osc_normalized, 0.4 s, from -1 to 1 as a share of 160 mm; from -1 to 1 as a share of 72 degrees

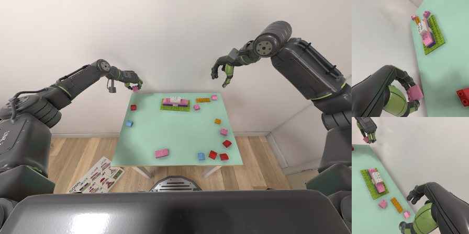R 525 -203 1012, 0 -1 -100, 91 41 0, 49, tips 15 15 124, 24 79 125, 6 79 126, -10 40 66, -21 39 59. L 666 243 853, 34 10 -93, -32 95 -1, 26, tips 15 -25 124, 24 -66 125, 6 -66 125, -10 -43 56, -22 -42 50. Base. Head -1 55. Camera 96 0 1346, 57 -1 -82, -2 -100 0

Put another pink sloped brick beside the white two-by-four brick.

[0.000, -0.003, -0.001, 0.000, 0.000, 0.000, -0.03, 0.000, 0.000, 0.000, 0.000, 0.000, 0.000, 0.000, 0.000, 0.000, 0.000, 0.000, 0.000, 0.000, 0.000, 0.000, -0.113, -0.499, 0.149, -0.002, 0.005, 0.234, 0.77, 0.008, -0.047, -0.021, -0.003, 0.023, -0.007, 0.002, 0.020, -0.010, 0.000, 0.000, 0.000, 0.000, 0.000, 0.000, 0.000, 0.000, 0.000, 0.000, 0.000]
